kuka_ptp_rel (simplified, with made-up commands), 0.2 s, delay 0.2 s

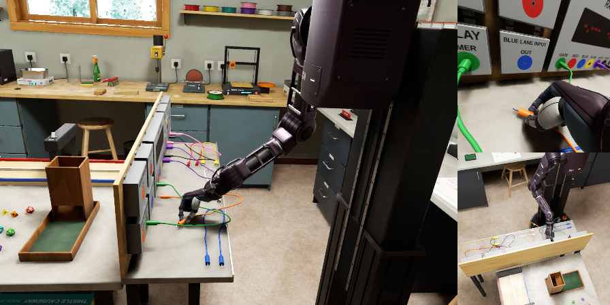R joints -10 22 -26 81 -35 -31 112, 391 -186 21, 35 34 -87, 75 -67 3, 2, tips 12 29 105, 13 49 106, 6 38 55, -9 35 48, -18 35 44. Torso joints 871. Base. Camera 359 706 611, -10 -92 -38, -100 8 6

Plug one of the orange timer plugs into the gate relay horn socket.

PTP_REL {A1 0.24, A2 0.01, A3 -0.38, A4 -0.05, A5 0.41, A6 -0.52, A7 -0.48}
GRIP(0.0)
